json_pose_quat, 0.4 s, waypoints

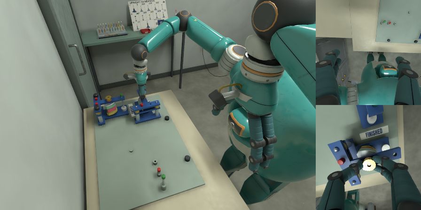R 432 -394 127, 1 0 -100, -21 -98 0, 18, tips 0 -18 144, 12 17 145, -12 18 145. L 342 146 406, 0 0 -100, 0 -100 0, 126, tips 0 75 145, 12 -74 147, -12 -74 147. Base. Camera 565 336 707, -21 -72 -66, -95 30 -2
{"right": {"position": [0.432, -0.394, 0.127], "rotation": [0.002, 0.994, -0.105, 0.004], "gripper": 0.018, "thumb": [0.000, -0.018, 0.144], "index": [0.012, 0.017, 0.145], "middle": [-0.012, 0.018, 0.145]}, "left": {"position": [0.342, 0.146, 0.406], "rotation": [0.001, 1.000, 0.001, 0.001], "gripper": 0.126, "thumb": [0.000, 0.075, 0.145], "index": [0.012, -0.074, 0.147], "middle": [-0.012, -0.074, 0.147]}, "base": [0.000, 0.000, 0.000]}

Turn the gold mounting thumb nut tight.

{"right": {"position": [0.432, -0.395, 0.128], "rotation": [-0.001, 0.930, -0.369, 0.000], "gripper": 0.003, "thumb": [0.000, 0.005, 0.133], "index": [0.012, 0.001, 0.140], "middle": [-0.012, -0.001, 0.138]}}
